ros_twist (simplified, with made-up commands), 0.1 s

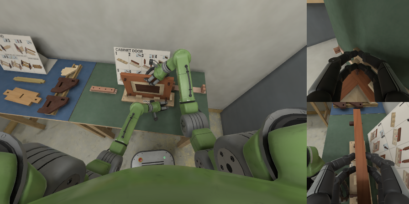R 563 -11 242, 17 63 -76, 97 -24 2, 16, tips 19 -10 144, 18 21 148, -18 21 148, -18 -10 143. L 459 -125 49, 29 -76 -58, 14 63 -77, 0, tips 19 6 147, 18 -7 148, -18 -7 147, -18 8 147. Base. Head -5 62. Camera 97 -6 815, 47 -4 -88, -8 -100 0

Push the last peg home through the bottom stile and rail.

right_twist: {linear: {x: 0.000, y: 0.000, z: 0.000}, angular: {x: 0.00, y: 0.00, z: 0.00}}
right_gripper: {position: 0.000}
right_thumb: {thumb_x: 0.000, thumb_y: 0.000, thumb_z: 0.000}
right_index: {index_x: 0.000, index_y: 0.000, index_z: 0.000}
right_middle: {middle_x: 0.000, middle_y: 0.000, middle_z: 0.000}
right_ring: {ring_x: 0.000, ring_y: 0.000, ring_z: 0.000}
left_twist: {linear: {x: 0.000, y: 0.000, z: 0.000}, angular: {x: 0.00, y: 0.00, z: 0.00}}
left_gripper: {position: 0.000}
left_thumb: {thumb_x: 0.000, thumb_y: 0.000, thumb_z: 0.000}
left_index: {index_x: 0.000, index_y: 0.000, index_z: 0.000}
left_middle: {middle_x: 0.000, middle_y: 0.000, middle_z: 0.000}
left_ring: {ring_x: 0.000, ring_y: 0.000, ring_z: 0.000}
cmd_vel: {linear: {x: 0.000, y: 0.000}, angular: {z: 0.00}}
head: {pan: 0.00, tilt: 0.00}
